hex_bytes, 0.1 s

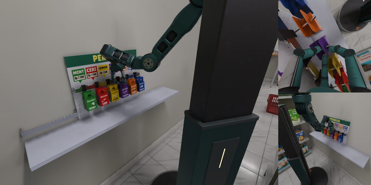R -131 285 890, 15 98 13, -28 17 -94, 26, tips 0 -21 152, 19 11 152, -19 11 153. Base. Camera 508, -1 38 92, 100 3 0

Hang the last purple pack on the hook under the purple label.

8137F87A8800800800D17800800800800800800800800800800800800
